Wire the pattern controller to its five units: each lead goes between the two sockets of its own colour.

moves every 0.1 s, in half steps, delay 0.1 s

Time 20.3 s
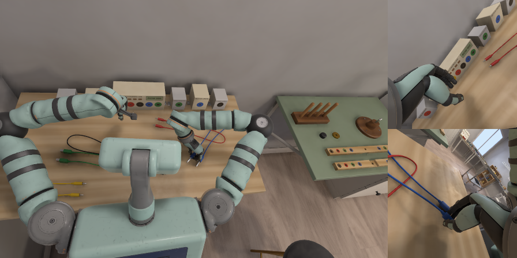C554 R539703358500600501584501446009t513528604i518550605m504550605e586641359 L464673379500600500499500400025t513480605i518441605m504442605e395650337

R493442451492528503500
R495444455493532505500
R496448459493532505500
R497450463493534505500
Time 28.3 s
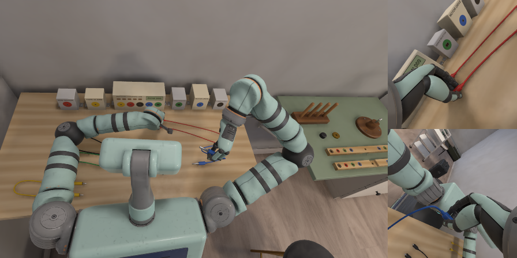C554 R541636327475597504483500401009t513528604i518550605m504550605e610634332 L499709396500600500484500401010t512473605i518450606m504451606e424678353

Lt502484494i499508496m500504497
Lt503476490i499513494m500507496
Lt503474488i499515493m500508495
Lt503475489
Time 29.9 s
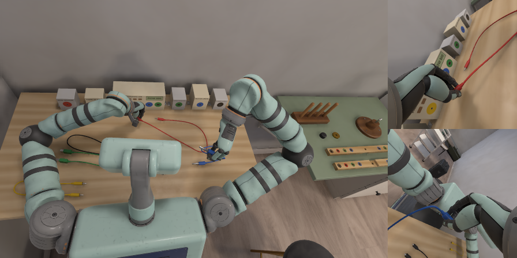C554 R541636327475597504483500401009t513528604i518550605m504550605e610634332 L473693391501600501450501413006t513471604i517452605m503452605e398676343

L388486483498546501500e437528444
L388492483498546501500e446522445
L388496483500546500500e456516450
L388498485500546500500e465512457
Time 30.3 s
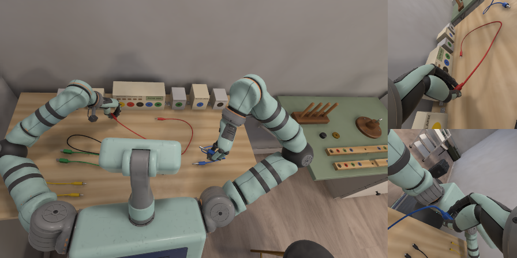C554 R541636327475597504483500401009t513528604i518550605m504550605e610634332 L449690388501600500423501436006t513471604i517452605m503452605e383681330

L387504488498544501500e475506466
L388508489498544501500e483502476
L389514493498544501500
L393522498499542503500
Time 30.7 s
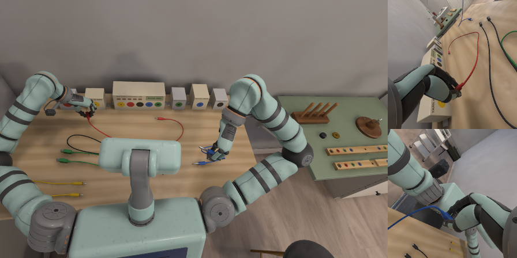C554 R541636327475597504483500401009t513528604i518550605m504550605e610634332 L424691386501600500406501466006t513471604i517452605m503452605e376682321

L410528505501530502500
L431532510499518503500
L458528513499510503500
L481520511
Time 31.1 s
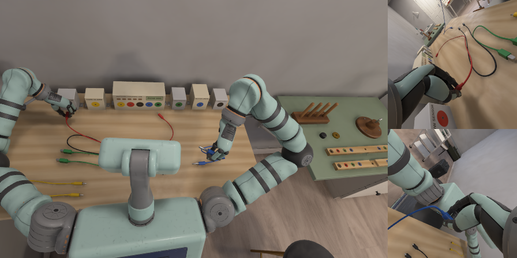C554 R541636327475597504483500401009t513528604i518550605m504550605e610634332 L404698387501600500401501488006t513471604i517452605m503452605e375681320

Lt501476490i499516493
L500500500
hold
hold
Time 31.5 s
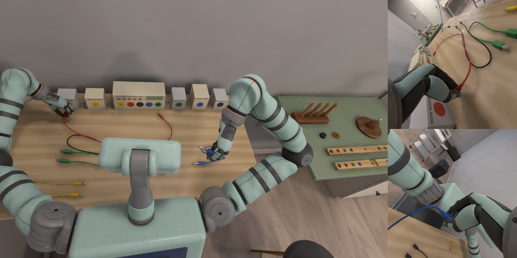C554 R541636327475597504483500401009t513528604i518550605m504550605e610634332 L402700389501600500400501490006t512471604i514452605m503452605e377682322

hold
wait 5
L502498499
hold
L501496497
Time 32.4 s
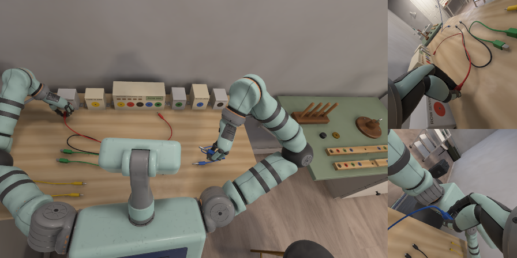C554 R541636327475597504483500401009t513528604i518550605m504550605e610634332 L402701389500600499400500490006t512471605i514452605m503452605e377682322

Lt501476489i503517492m501507497
hold
L499496504
L500496511500502500500i500515494
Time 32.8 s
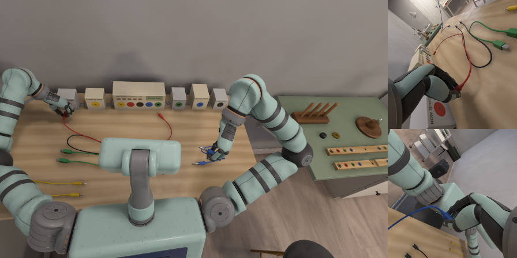C554 R541636327475597504483500401009t513528604i518550605m504550605e610634332 L402701389500600499400500490006t511471604i517453605m503452605e377682322

L500498517
L499498520500502500500
L497496516501504502500
L498496511
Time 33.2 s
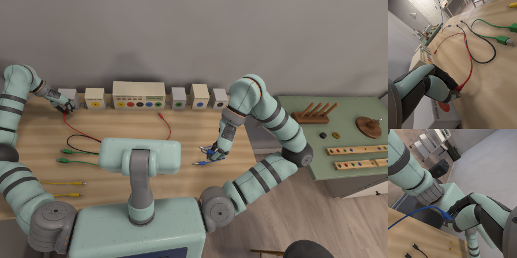C554 R541636327475597504483500401009t513528604i518550605m504550605e610634332 L401701393501600499400501492006t510471604i516452605m503451605e380681326

L499496509
L501496508
L500496506
L498496505
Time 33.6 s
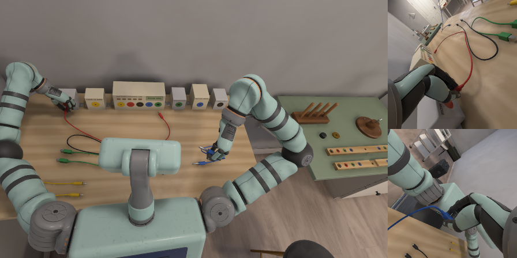C554 R541636327475597504483500401009t513528604i518550605m504550605e610634332 L401701396500600499400500493006t510471604i516452605m503451605e382680329

L499496504t504476490i501515493m501509496
L499498504500502500500
hold
L501498502i497512495m500510496
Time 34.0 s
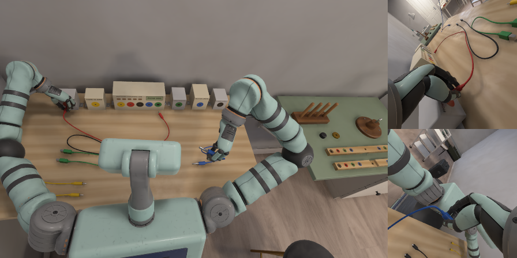C554 R541636327475597504483500401009t513528604i518550605m504550605e610634332 L400701397500600499400500494006t511471604i520453605m504451605e383679330

hold
hold
Lt503476490i498514494m500510495
hold
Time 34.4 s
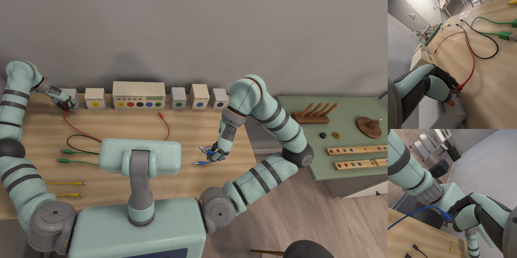C554 R541636327475597504483500401009t513528604i518550605m504550605e609634332 L400700397500600499400500494006t512470604i518452605m503451606e383679331

hold
L503498490
L503498480
L504496475
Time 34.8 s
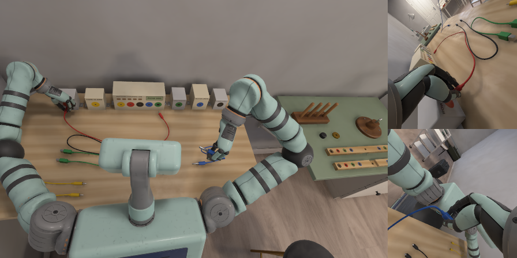C554 R541636327475597504483500401009t513528604i518550605m504550605e610634332 L401701396500600499400500494006t511471605i518452605m503451605e383680330

L505496473
L503496480
L502496489
hold
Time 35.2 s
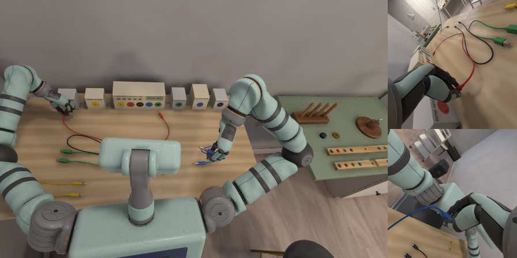C554 R541636327475597504483500401009t513528604i518550605m504550605e610634332 L401700392500600500400500494006t511471605i518452605m503451605e379681325

hold
hold
hold
L503492484
L504488469
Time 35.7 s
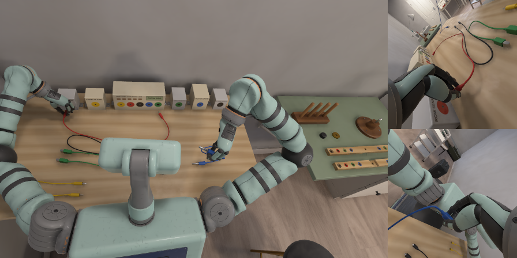C554 R541636327475597504483500401009t513528604i518550605m504550605e610634332 L401701391500600499400500494006t511471605i518452605m503451605e379681325

L501490451500494500500t505476490i498515493
L497496439500488500500
L493514451500486500500e475524449
L492534471501486497500
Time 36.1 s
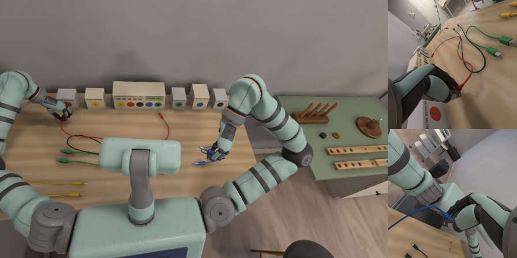C554 R541636327475597504483500401009t513528604i518550605m504550605e610634332 L401699382499600500401499489006t512471605i516452605m503452605e372682315

L493540486499492498500
L495534493
L499520498t502476489m501506497
L501510497
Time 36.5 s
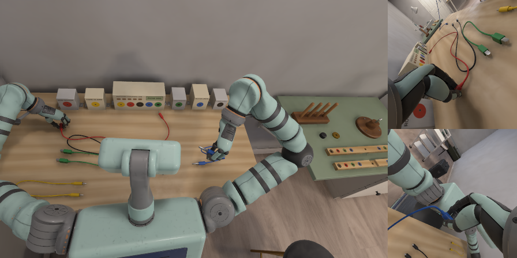C554 R541636327475597504483500401009t513528604i518550605m504550605e610634332 L400708378500600500401500483006t513471605i515452605m503453604e370688309

L501504497
hold
Lt501476490i502517492
hold
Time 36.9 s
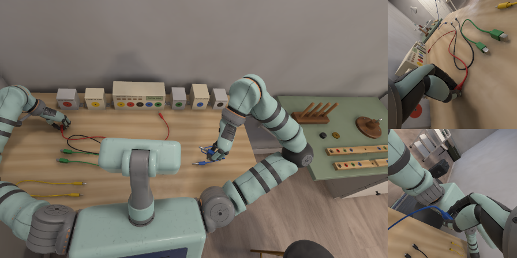C554 R541636327475597504483500401009t513528604i518550605m504550605e610634332 L400710378500600500401500483006t513471604i515452605m503453605e370689309

Lt500482493i502514494m500505498
Lt500493498i502505499m500502499
Lt501500500i501499500m500499500
Lt501501500i500498500m500498500
